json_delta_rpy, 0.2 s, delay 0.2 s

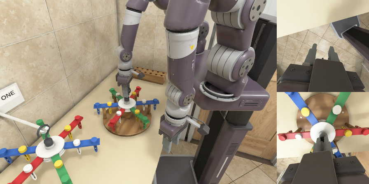R 404 -48 971, -1 0 -100, -27 -96 0, 11. L 221 282 986, -1 -1 -100, -71 -70 1, 38. Base. Camera 337 657 1465, 0 -83 -56, -100 -1 1

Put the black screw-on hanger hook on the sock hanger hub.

{"right": {"position": {"x": -0.1, "y": -0.6, "z": 0.0}, "rotation": {"roll": -0.1, "pitch": 0.2, "yaw": -24.5}, "grip": 0.00}}
